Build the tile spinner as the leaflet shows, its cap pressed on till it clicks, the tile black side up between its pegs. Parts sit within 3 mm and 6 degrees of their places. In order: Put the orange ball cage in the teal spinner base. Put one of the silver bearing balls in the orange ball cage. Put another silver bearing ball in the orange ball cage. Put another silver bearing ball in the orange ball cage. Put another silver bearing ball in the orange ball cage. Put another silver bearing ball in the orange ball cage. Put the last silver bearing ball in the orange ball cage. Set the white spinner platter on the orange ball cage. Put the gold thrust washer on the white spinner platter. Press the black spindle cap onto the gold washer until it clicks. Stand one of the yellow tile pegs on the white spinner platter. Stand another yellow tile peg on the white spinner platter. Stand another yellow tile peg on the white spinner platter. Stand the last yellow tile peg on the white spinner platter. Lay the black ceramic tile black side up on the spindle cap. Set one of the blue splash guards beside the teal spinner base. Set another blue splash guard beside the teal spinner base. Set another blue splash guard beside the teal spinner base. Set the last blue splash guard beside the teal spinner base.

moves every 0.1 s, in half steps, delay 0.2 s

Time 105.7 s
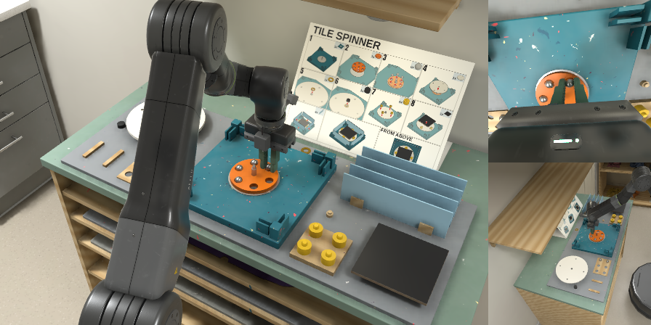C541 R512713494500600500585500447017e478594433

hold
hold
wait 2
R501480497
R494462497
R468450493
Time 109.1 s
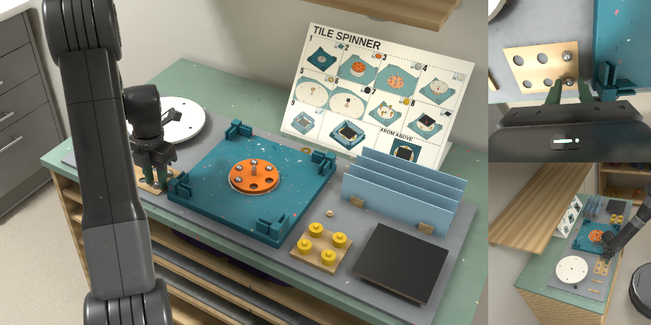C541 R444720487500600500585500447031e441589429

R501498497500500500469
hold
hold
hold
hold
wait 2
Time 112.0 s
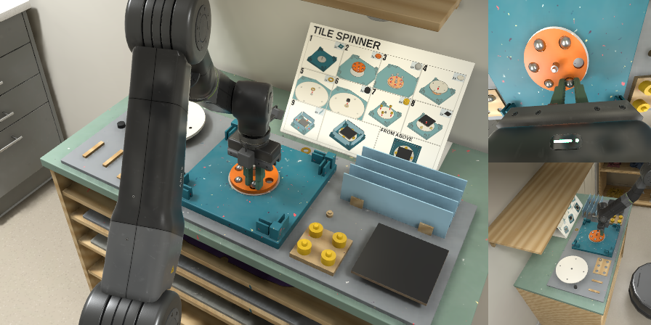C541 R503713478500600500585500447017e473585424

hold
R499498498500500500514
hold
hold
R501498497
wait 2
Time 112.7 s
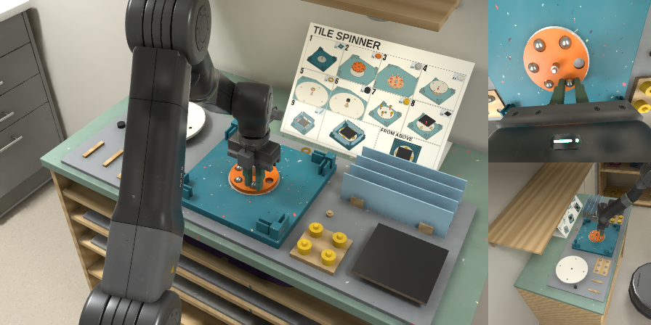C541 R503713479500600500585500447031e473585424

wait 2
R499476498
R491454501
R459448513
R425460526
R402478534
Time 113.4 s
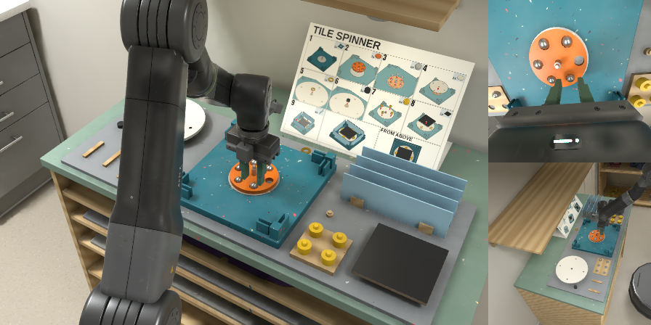C541 R499706480500600500585500447031e470582420

R394492537
R392498538
R394498537
R394498537
R395504534
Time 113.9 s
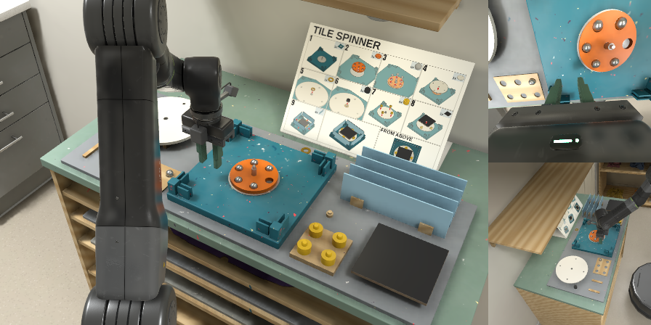C541 R472703490500600500585500447031e456583422

R409524530
R430544523
R460550512
R488538503
R502520499
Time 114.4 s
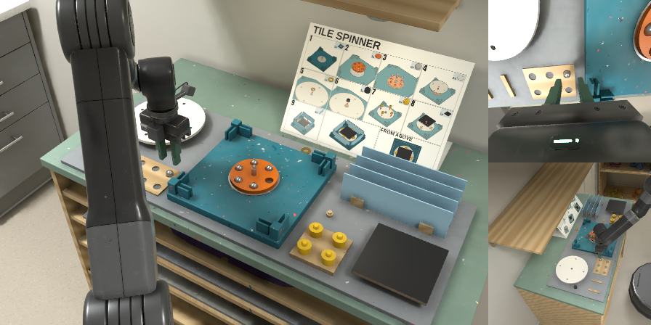C541 R451711497500600500585499447031e446589429

hold
hold
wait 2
R499512498
R499524498
R501528497
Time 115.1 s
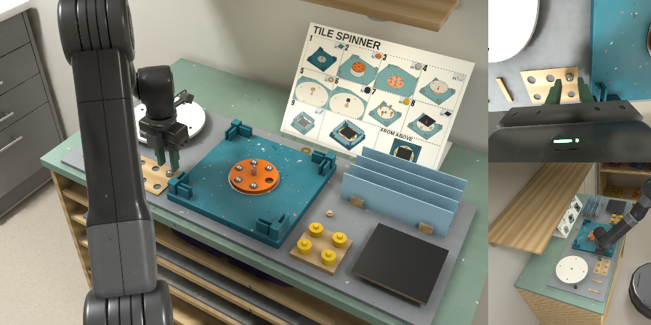C541 R451714498500600500585500447031e445591432

R502524496
R501514497
hold
hold
R501498497500500500469
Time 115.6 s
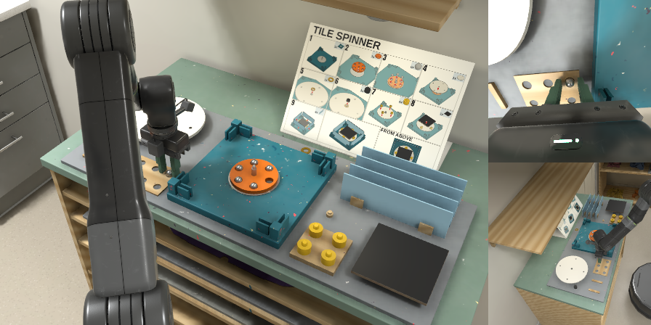C541 R451720498500600500585500447031e445593434

hold
hold
hold
hold
hold
hold
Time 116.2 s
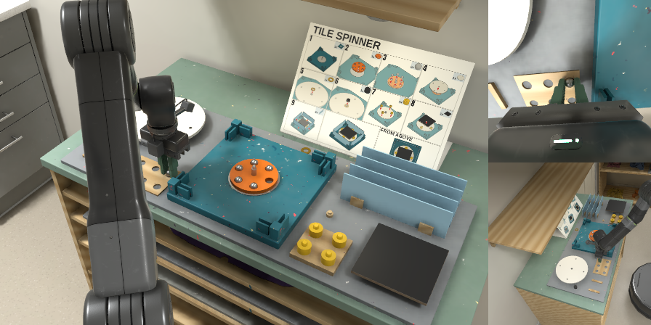C541 R451720498500600500585500447017e445593434

hold
R501476497
R502454496
R517428493
R535418489
R564436483
R589466478
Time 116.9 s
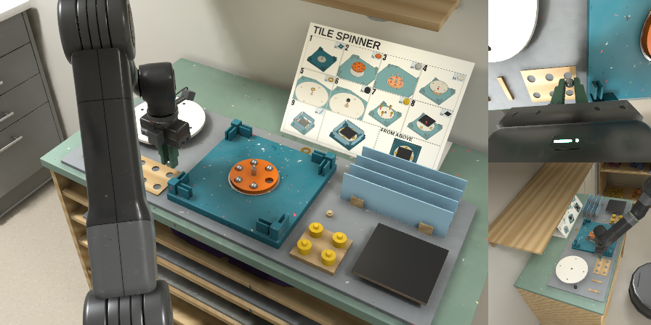C541 R454707497500600500585500447017e448587427

R604488476
R605496473
R605498473
R605498473502500499500
R605498473
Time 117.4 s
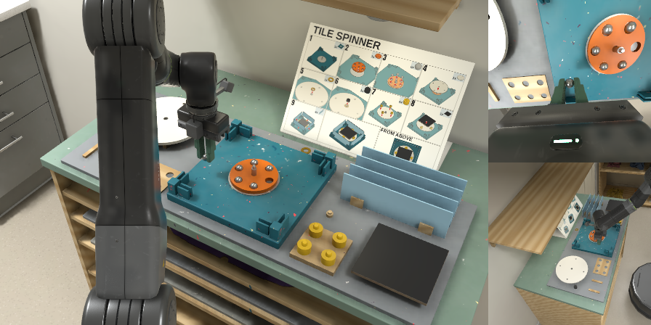C541 R480703491499600500585501447017e461583423

R605498473
R603502474
R597510476
R566532482
R532548491
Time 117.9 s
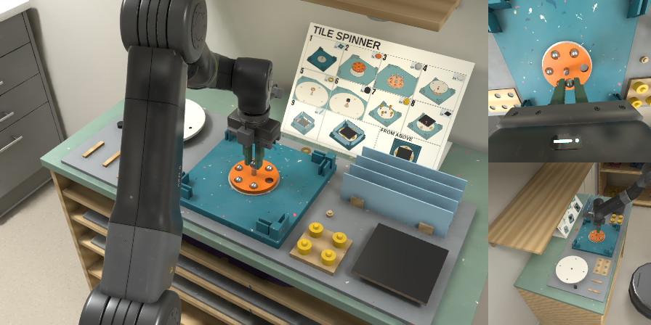C541 R508704484499600501585501447017e474584422

R510546497
R502528499
R499512498
hold
hold
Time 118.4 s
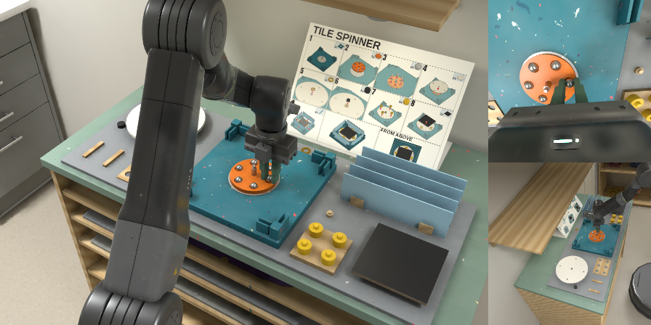C541 R512713483500600501585500447017e478589427

R499498498500500500514
hold
hold
hold
hold
hold
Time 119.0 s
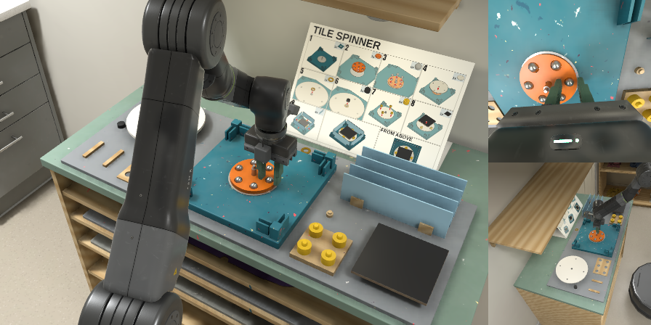C541 R512713483500600500585500447031e478589427

R501480497
R499458498
R494434501503502501500
R486422504505504501500
R469438511515510503500
R454468520524516505540
R443486526527520507540
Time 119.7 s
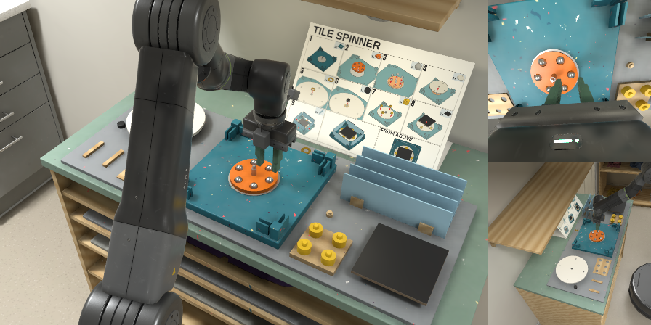C541 R510699484499600504584503445031e474581418

R442492524527520507540
R442492524527520507540
R444490523528520509538
R444490523528520509500
R448490521527520507500
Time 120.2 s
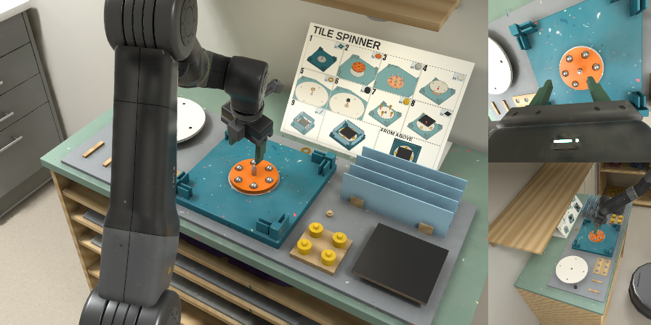C541 R495695491497596529572522434088e467576412

R456492519524516505500
R468494512518512503500
R482496506
hold
hold
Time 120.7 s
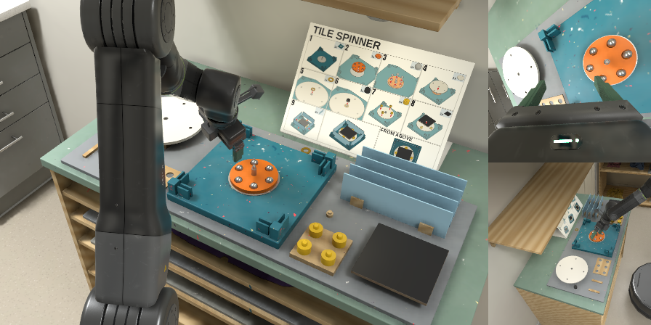C541 R484694497498588548561539431097e462575409

hold
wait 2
R496498505504502502500
R480496521510504506500
R460494542517506509500
R439492561524508514500
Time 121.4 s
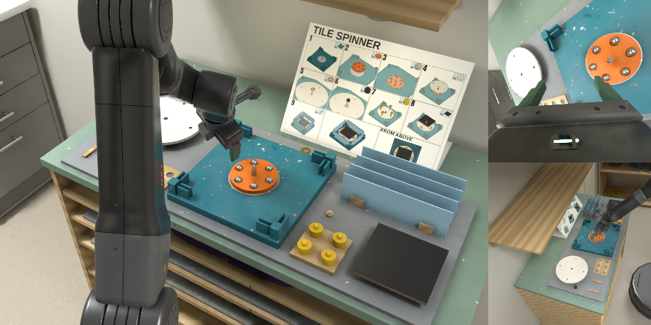C541 R483694498497587550559542431097e462575409

R421488579533512517500
R411484589540518521500
R403478592544524523500
R401476584545530525500
R403478571542536524500
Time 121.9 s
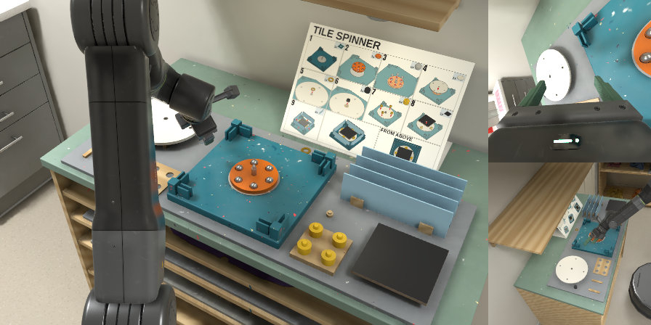C541 R464691518493569572543567440097e454579417

R410480555539542523500
R418488534534546522500
R429502509528546521500
R440512489522546517500
R449520472514546512500
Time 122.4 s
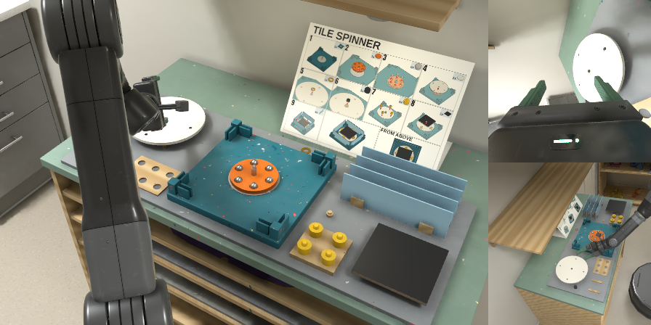C541 R441688533513541590508591458097e437588426

R454524462510542508500
R462526455506536506500
R470522457502528503500
R480516465499520503500
R490510478499514503500
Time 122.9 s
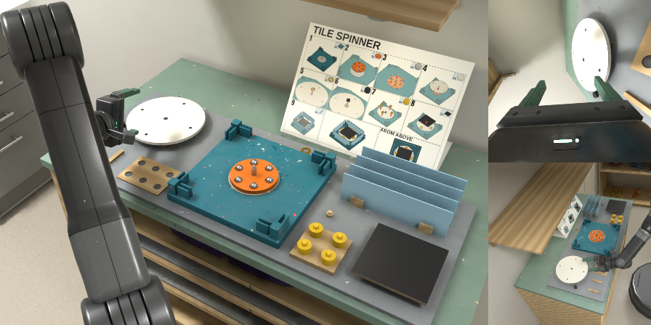C541 R428694524543534584485594470097e422595428

R497504490
hold
hold
hold
hold
hold
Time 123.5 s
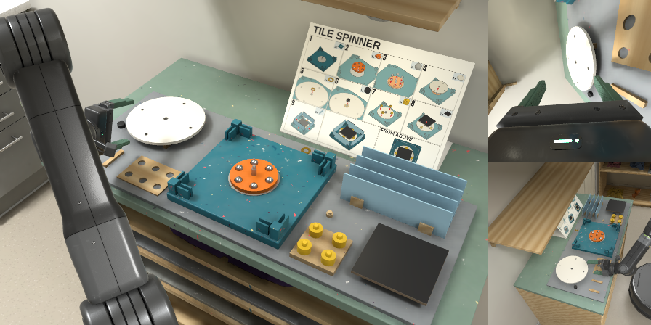C541 R426696521549535580482594471097e420596428

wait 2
R505508501509500495500
R509522507516500491500
R509536511520500486500
R510538513523500484500
R509532511522500487500
R509522507517500490500
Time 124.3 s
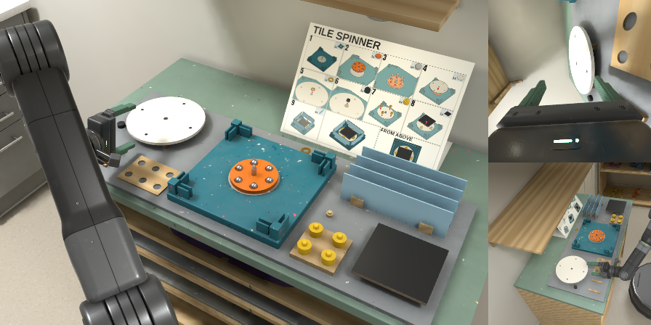C541 R427703523552519583490598484097e414607436

R511510510
R515502517
R518498527
R520498530
R518498527
